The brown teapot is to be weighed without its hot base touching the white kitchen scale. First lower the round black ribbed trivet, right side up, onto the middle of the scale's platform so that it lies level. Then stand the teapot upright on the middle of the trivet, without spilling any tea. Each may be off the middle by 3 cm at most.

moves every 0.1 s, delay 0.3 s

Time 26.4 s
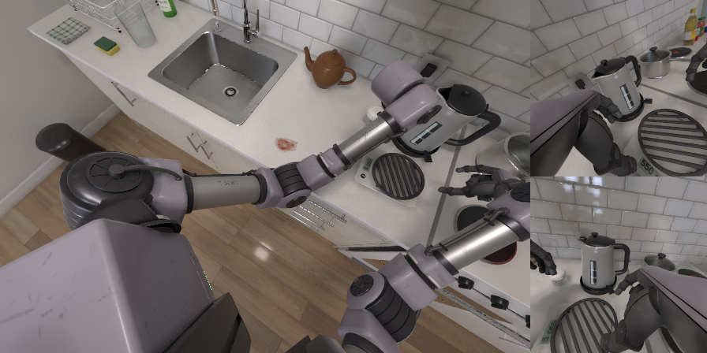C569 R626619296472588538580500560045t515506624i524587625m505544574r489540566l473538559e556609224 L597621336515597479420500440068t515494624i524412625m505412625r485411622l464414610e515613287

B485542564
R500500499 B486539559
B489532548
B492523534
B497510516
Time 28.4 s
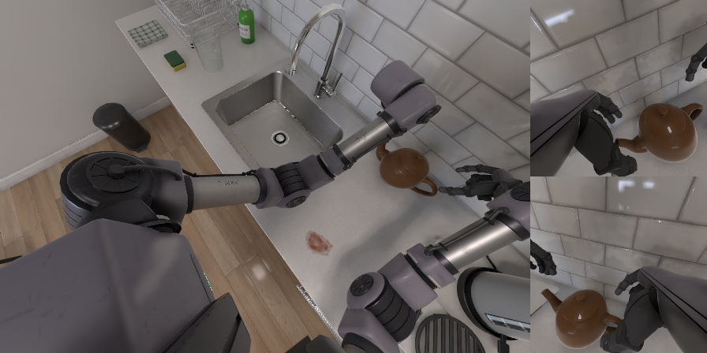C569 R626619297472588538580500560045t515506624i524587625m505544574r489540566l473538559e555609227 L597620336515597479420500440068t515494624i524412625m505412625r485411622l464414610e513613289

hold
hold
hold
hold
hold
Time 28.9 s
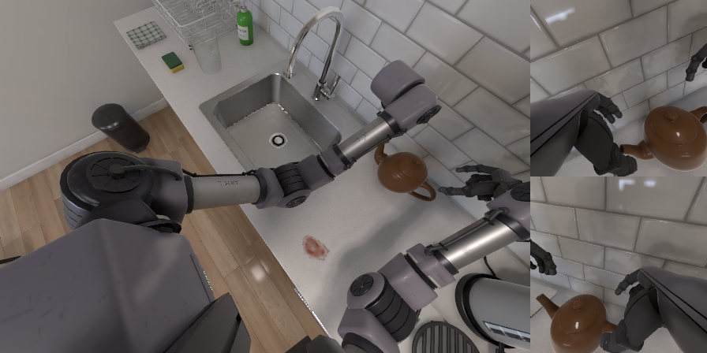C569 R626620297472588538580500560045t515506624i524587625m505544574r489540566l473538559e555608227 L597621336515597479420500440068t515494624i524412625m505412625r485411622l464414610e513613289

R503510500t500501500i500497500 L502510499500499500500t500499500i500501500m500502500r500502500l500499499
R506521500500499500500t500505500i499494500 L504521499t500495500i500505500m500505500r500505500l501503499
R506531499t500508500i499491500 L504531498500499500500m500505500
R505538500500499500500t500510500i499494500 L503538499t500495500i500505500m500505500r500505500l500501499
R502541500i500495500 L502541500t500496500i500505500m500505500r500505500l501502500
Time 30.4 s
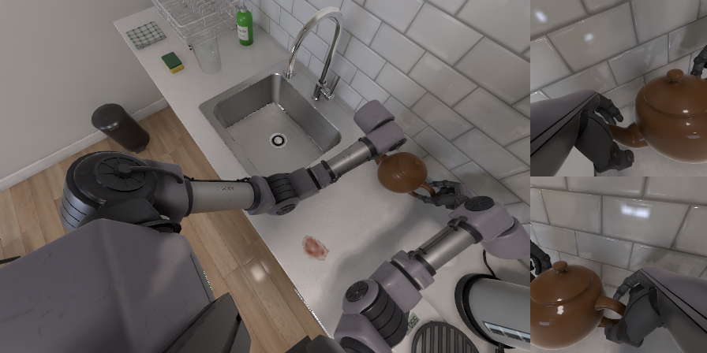C569 R629646297471588537579500561027t515518624i523575626m505544574r489540566l473538560e554614223 L598647336516597479421500439050t515486624i523421625m505420625r486420622l465420609e507621286

Rt500505500i500495500 Lt500496500i500505500m500505500r500505500l501504500
Rt500504500i500495500 Lt500496500i499505500m500505500r500505500l501504500
Rt500504500i500495500 Li499505500m500505500r500505500l501504500
Rt500504500i500494500 Lt500496500i499505500m500505500r500505500l501504500
Rt500504500i500494500 Lt500496500i499506500m500505500r500505500l501504500
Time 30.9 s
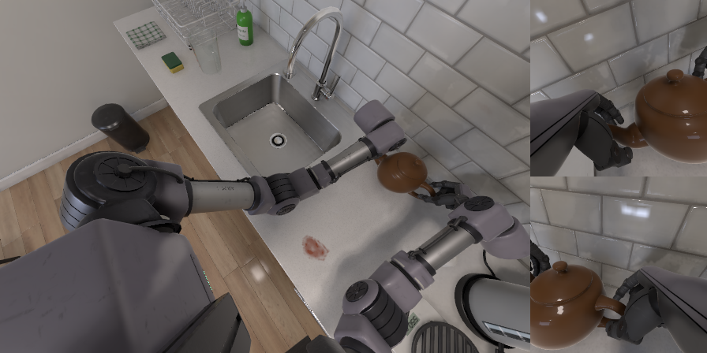C569 R629646297471588537579500561016t515524624i522567626m505544574r489540566l473538560e554614223 L598647335516597479421500439037t515480624i523428626m505428625r487427622l466425609e508621286

Rt500504500i500494500 Lt500496500i499506500m500505500r500505500l501505500
Rt500504500i500494500 Lt500496500i499506500m500505500r500505500l501505500
Rt500504500i500494500 Lt500496500m500505500r500505500l501505500
Rt500504500i500494500 Lt500501500i500501499m500505500r500505500l501505500
Rt500505500i500494499 Lm500505500r500505500l501506500
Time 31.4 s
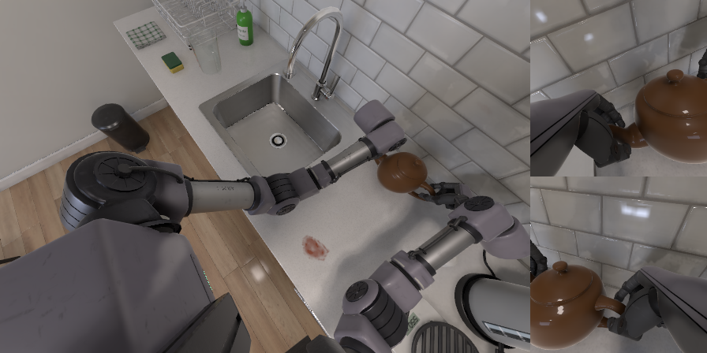C569 R629646297471588537579500561006t515530624i521558626m505544574r489540566l473538560e554614223 L598647336516597479421500439024t515475624i522435626m505436625r488435622l468433610e508621286

Rt500505500 L500501500m500505500r500505500l501506500
Rt500505500 Lt501490498i500506499m500502499r500504500l501505500
Rt500505498i499495498l500500499 Lt502476493i499512497m500504497
Rt502518492i499482491m500500498r500500498l500500498 Lt502476493m500504497
Rt504532483i497469480m500500497r500500497l500500497 Lt502475492i499513496m500506497
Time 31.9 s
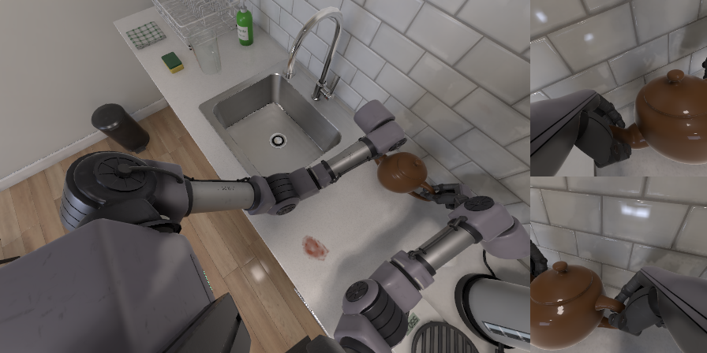C569 R629646297471588537579500561000t515536625i521550625m505544574r489540566l473538560e554614223 L598647336516597479421500439021t515474624i522437625m505441625r488443622l470442610e508621286

Rt506538477i497464473m500500497r500500497 Lt503472490i499516494m500507497
Rt507536479m500500497r500500497l500500498 Lt504468487i499518493m500509496
Rm500500497r500500497l500500498 Lt504464485i498521492m500510496
Rm500500497r500500497l500500498 Lt505459480i498524490m500511495
R501496500m500500497r500500497l500500498 L501497500
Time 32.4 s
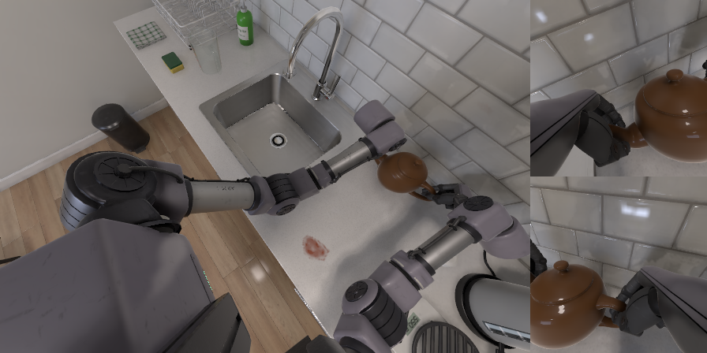C569 R628646297471588537579500561000t513541622i520546623m505544570r489540563l473538557e554614223 L598647335516597479421500439018t515472624i522437625m505441625r488444622l470442610e508621286

R501492500m500500497r500501497l500501498 L501494500
R501486500m500500497r500501497l500501498 L501487501m500512494
R502480501 L501479502
R502474501m500501498r500501498l500501498 L502473502
R502470500 L501470502500500500500
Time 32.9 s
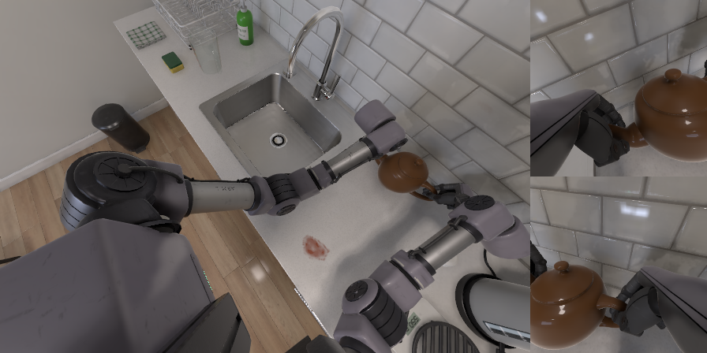C569 R628644297471588537579501561000t513541622i520547623m505544565r488541558l473538553e554613224 L598645335516597479421499439018t514471624i522437625m505440625r488444622l470442610e508620286

R501472500 L501471502
R501476500 L500476502
R501486500 L500486501
hold
hold
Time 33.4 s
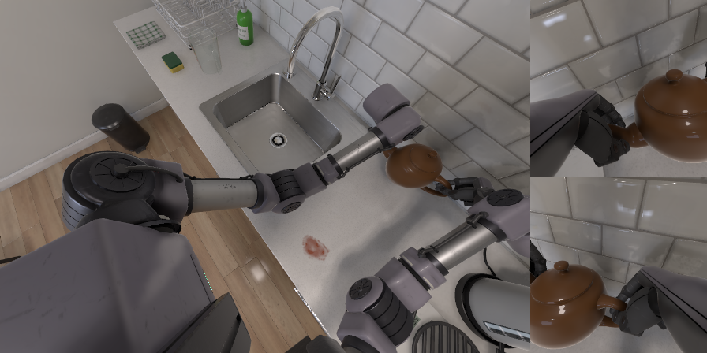C569 R628631297471588537579500561000t513541622i520547623m505545563r488542556l472539551e556610225 L598632335516596479421500438018t514471624i522437625m505440625r488444622l470442610e511617287

B499500500
B493497497
B482492493
Rt510534480i498464473m500500499r500501500l500501499 B469487488
B458482484
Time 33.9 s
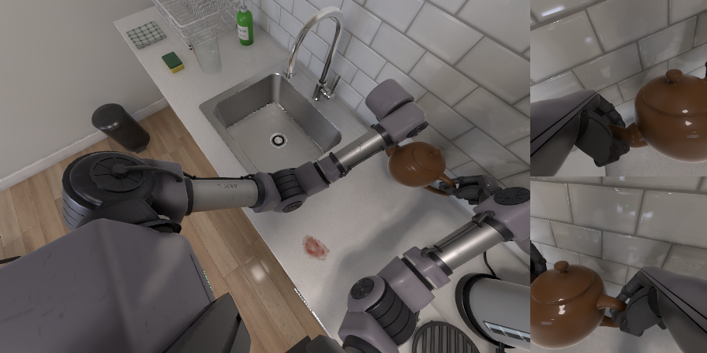C569 R628629297471588537579500561000t513541622i520547623m505545563r488542556l472539551e556610225 L598630336516597480421500439018t514471624i522437625m505440625r488444622l470442610e511616286

B450479480
Lt506461481i498525489 B445478479
R501498499 B445478479
B447478479
B452480481
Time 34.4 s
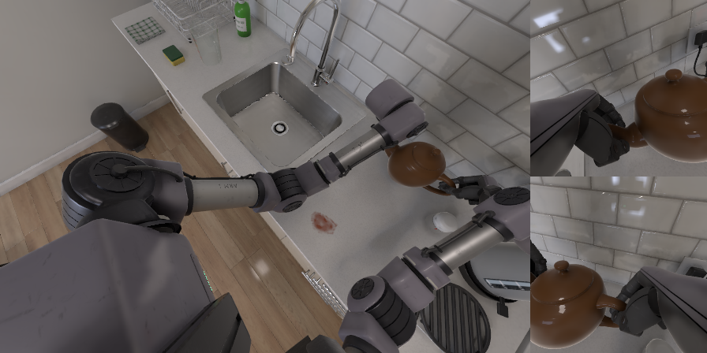C569 R628630297471588537579501561000t514541622i520547624m505545563r488543556l472540550e556610225 L598631335516596479421500439018t514471624i522437625m505440625r488444622l470442610e511616287

B460484484
B471488488
B483493493
Ri497463471 B495496496
B501491487
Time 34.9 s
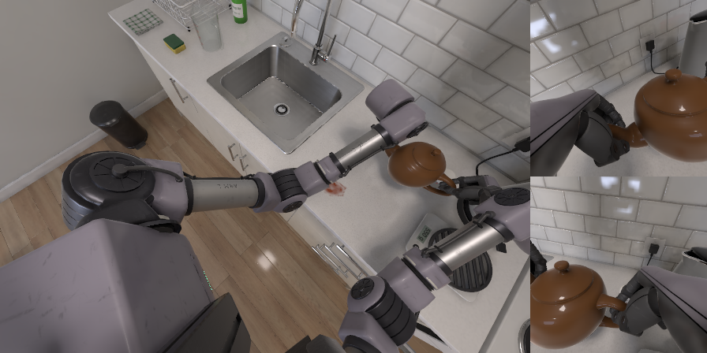C569 R628630296471588537579501561000t514541622i520547624m505545563r488543556l472540550e556610225 L598631335516597479421500439018t515471624i522437625m505440625r488444622l470442610e512616287

B504479470
B504467453
B503459442
B503459441
B503464448
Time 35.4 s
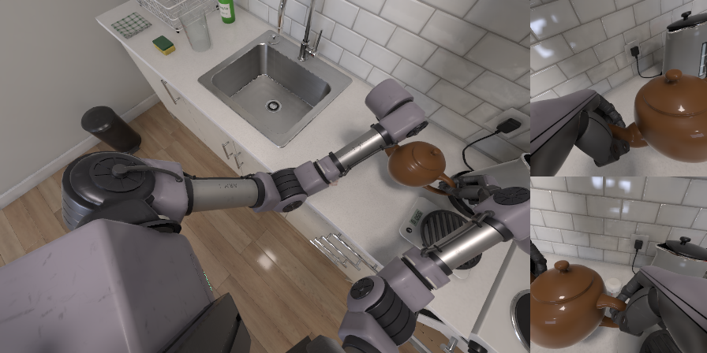C569 R628630297471588537579500561000t514541622i520547624m505545563r488543556l472540550e556610225 L598631336516597479421500439018t515471624i522437625m505440625r488444622l470442610e512616287

B502473461
B501484477
hold
R498498505500499499500
hold
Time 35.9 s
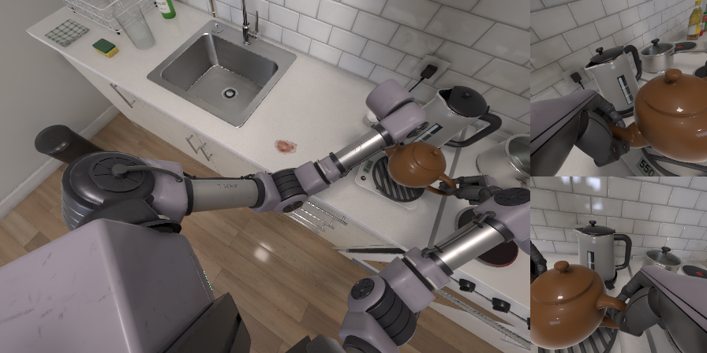C569 R629629296471588537579500561000t514541622i520547623m505545563r488543556l472540550e556610226 L599631335516596479421500439018t515471624i522437625m505440625r488444622l470442610e511616287

R502498499
hold
L501498501
hold
hold
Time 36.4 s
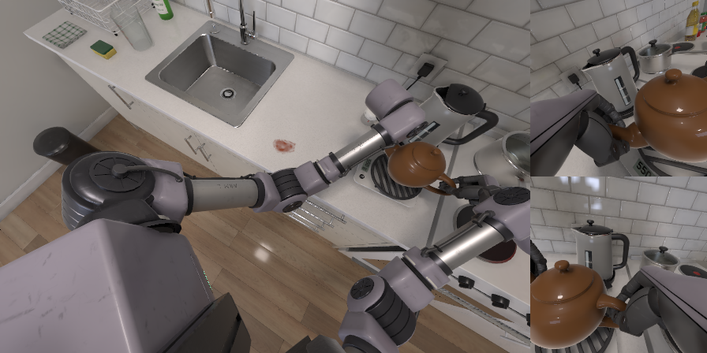C569 R628630297471588537579500561000t514541622i520547623m505545563r488543556l472540550e556610225 L598631335516596479421500439018t515471624i522437625m505440625r488444622l470442610e511616287

Rt510534481
Lt507461481i498526488
R501502501 L501502501
R501509501 L501509501
R501512501 L500512501
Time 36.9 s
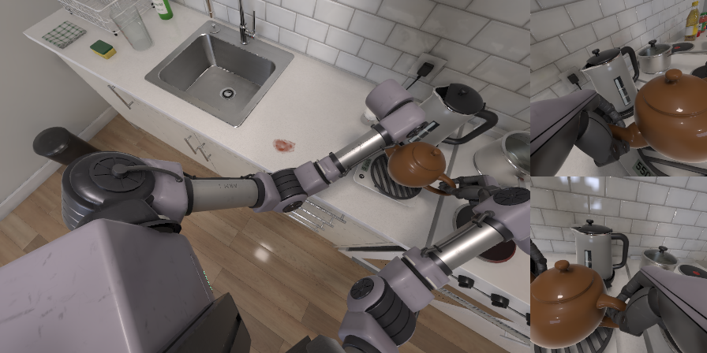C569 R628630297472588537579500561000t514541622i520547624m505545563r488543556l472540550e556610225 L598631335516597479421500439018t515471624i522437625m505440625r488444622l470442610e511616287

R500510501 L500509501
R501505501 L501505501
R502503501 L501504501
R501504500 L501504501
R501504500 L501504501
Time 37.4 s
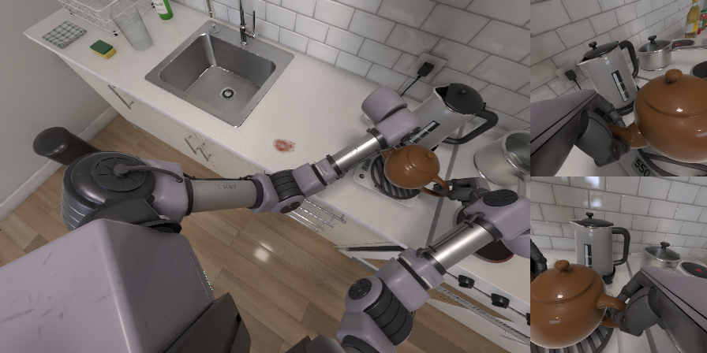C569 R628636297471588537579500561000t514541622i520547624m505545563r488543556l472540550e555611225 L598637336516597479421500439018t515471624i522437625m505440625r488444622l470442610e510618287

R501502500t511534480i498462470
hold
L500502500
hold
hold
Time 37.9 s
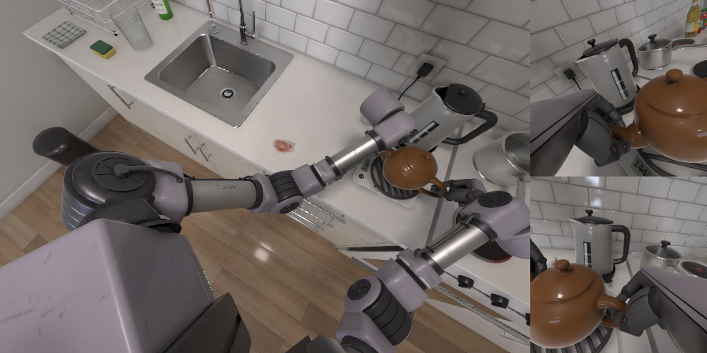C569 R629637297472588537579500561000t514541622i520547624m505545563r488543556l472540550e555612224 L599638336516596479421500439018t515471624i522437625m505441625r488444622l470442610e510618286

Rt505519493i498479488 Lt503479493i499514495m500506497
Rt499500500i500499500 Lt500501500i500501500m500501500
R500499500t500500499i500501500 L500501500i500499500m500499500r500499500l500499500
R499498500t501500499 L499500499
R499498500i500500499 L499499499t500499500i500499500m500499500r500498500l500498500
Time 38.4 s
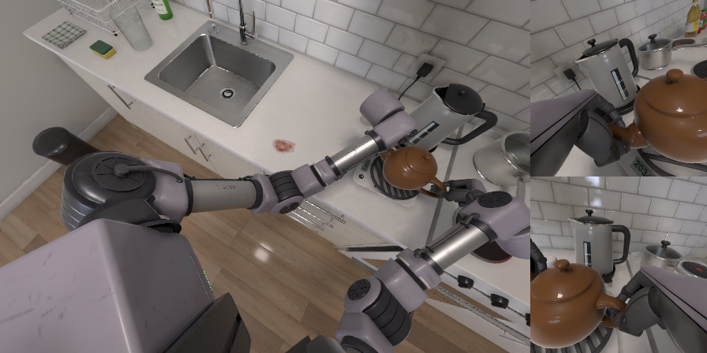C569 R629637297472588537579500561000t514539623i520547624m505545563r488543556l472540550e555612224 L599638336516596479421500439019t515473624i522436625m505440625r488444622l470442610e509619286

R500497500t501500500 L500498500t500500499i500499500m500499500r500498500l500498500
R500496500t500496500i500505500m500500501 L500497500t500504500i500496500m500495500r500495500l499495500
R500496499t500491501i501514500m500499505r500498505l500499504 L500496500t500506500i501492499m500489499r499490500l499493500
R501495499t501486502i502521501m500498507r500497506l500499505 L499495501t500508501i501490500m500487500r499486500l497487500
R501493499t501486501m500499507r500497507l500499505 L499493501t500508500i501490500m500488500l498489500
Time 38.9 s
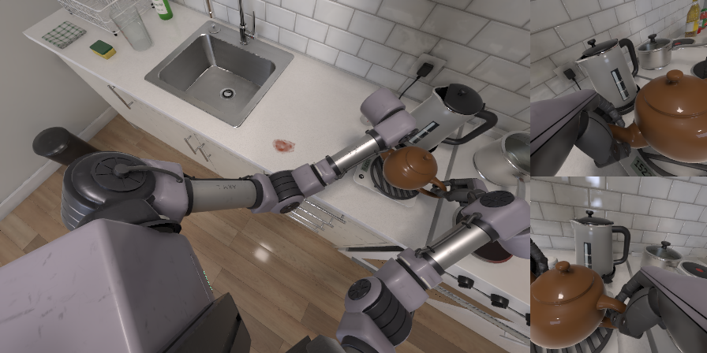C569 R629636297472588537579500562000t514536622i521552624m505545563r488543556l472540550e555612224 L598637336516597479421500439027t515476624i522432626m505436625r488439622l469438610e510618287

R501489499t501487501i501512501m500500506r500499505l500499504 L499490502t500509500i501490500m500490500r499488500l497486500
R502485498t500488500i501509501r500500504l500499504 L499485502t500510500i501490500m500490500r499487500l497486500
R503475497t500488501i501510501m500500503l500499503 L498474503t500511500i501489500m500490500r499486500l498489500
R503465496t500488500i501511500 L497464504t500511500i501489500m500489500r499487500l498492499
R505460494t500489500i501511500 L495460507t500511500i501489500m500489500r499488500l499493498
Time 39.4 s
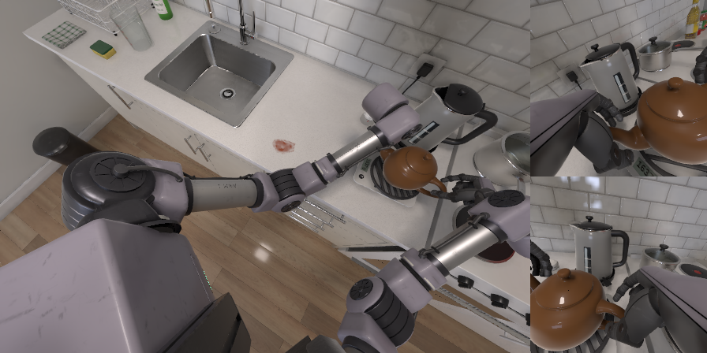C569 R629631296472588537579500561027t515517624i523574625m505543573r489540565l473538558e556610225 L598632336516597479421500439055t515488624i524417625m505418625r486421622l465419610e511617288

R507461491t500489500i501511500 L493460510t500511500i501490500m500489500r499489500l498490496
R509467488t500489500i501510500 L491467512t500511500i501490500m500489500r499490500l498490496
R509475488t500489500i501510500 L491476512t500510499i501492499m500489500r499491500l498491495
R505487492t500490499i501510500 L494488507m500493500r499493500
R502496497t501493498i501509499 L498496503
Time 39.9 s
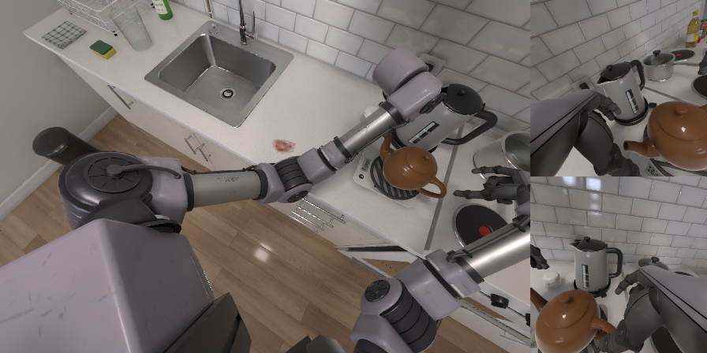C569 R632611292472589537579499561054t515499625i525592626m505543574r489540566l473538559e562603225 L595613341516597479421500439091t515506624i525399625m505401625r485401622l462404606e514609294

hold
hold
Rt500499500
hold
hold
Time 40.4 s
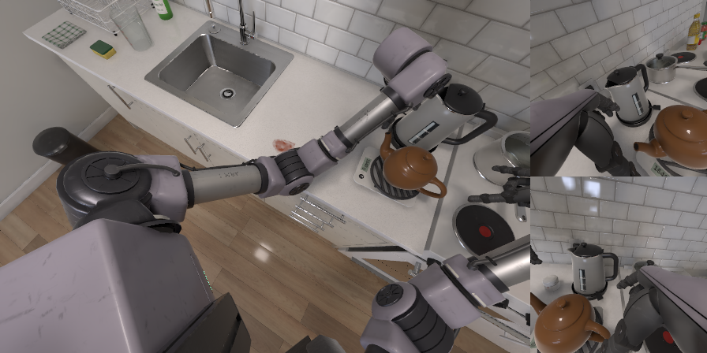C569 R634608290472588537579500562070t516488623i526603625m505543574r489540566l473538559e564601224 L593609343516597479421500439096t515512623i526394624m505394625r484394622l461401605e514608296

hold
hold
hold
hold
hold
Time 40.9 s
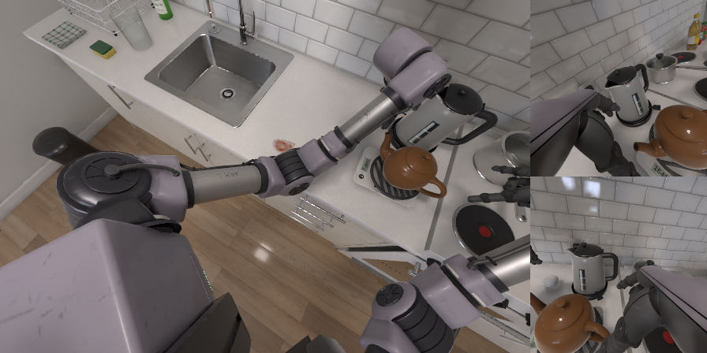C569 R634608290472588537579500562071t515488623i526603625m505543574r489540566l473538559e564601224 L593609343516597479421500439096t515512623i526394624m505394625r484394622l461401605e514608296

hold
hold
hold
hold
hold
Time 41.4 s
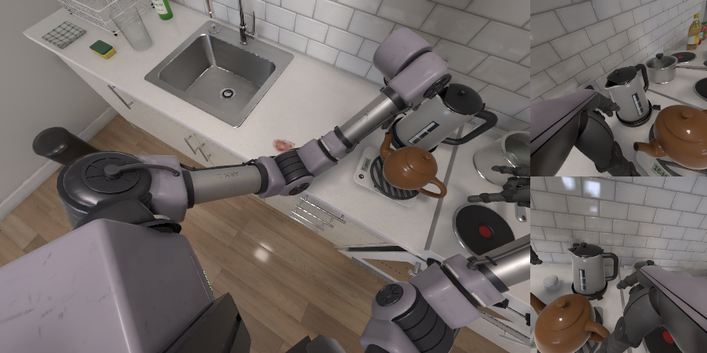C569 R634608290472588537579500562071t515488623i526603625m505543574r489540566l473538559e564601224 L593609343516597479421500439096t515512623i526394624m505394625r484394622l461401605e514608296

done
